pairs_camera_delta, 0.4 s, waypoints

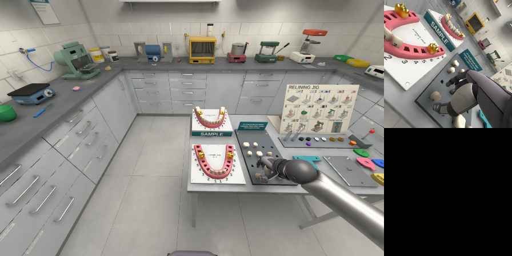R 299 191 558, 0 74 67, 1 -67 74, 29, tips 13 11 104, 13 68 105, 5 36 62, -8 34 55. Base. Camera 566, 0 -74 -67

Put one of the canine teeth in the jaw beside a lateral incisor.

position x=-1 y=+18 z=+15 rotation rx=-0.1 ry=+0.2 rz=+0.1 grip=-7 thumb thumb_x=+0 thumb_y=+6 thumb_z=+0 index index_x=+0 index_y=-6 index_z=+0 middle middle_x=+0 middle_y=+0 middle_z=+0 ring ring_x=+0 ring_y=-1 ring_z=-1 | base forward=+0 left=+0 turn_left=+0.0
